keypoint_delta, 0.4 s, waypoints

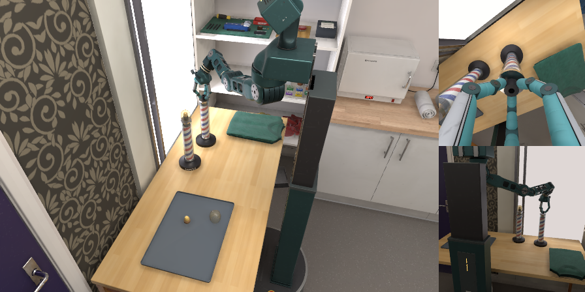R -99 934 1582, 0 100 0, 97 0 23, 22, tips 0 -21 152, 16 9 152, -17 10 152. Base. Camera 1271, -1 64 77, 100 1 0

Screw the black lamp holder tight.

R500500500518500522483500475t500508497i490494495m510494495 B500500500
